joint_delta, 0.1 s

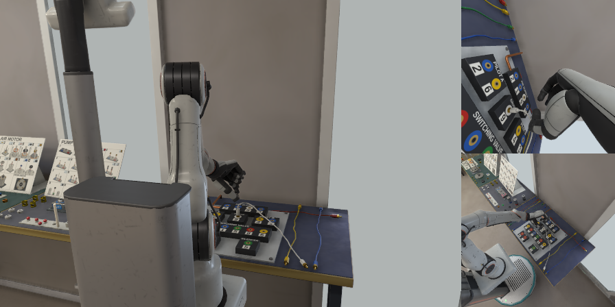R joints -20 5 131 92 -40 -91, 610 31 966, 25 -58 -78, 96 25 12, 12, tips 24 43 155, 25 91 157, 9 61 105, -14 57 94, -30 55 84. Torso joints 500. Base. Camera -601 -310 1477, 92 28 -26, 29 -96 -2

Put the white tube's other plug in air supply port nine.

R550461538294592582499t500500499i500499500m500500500r500500500l501500499 B500500500
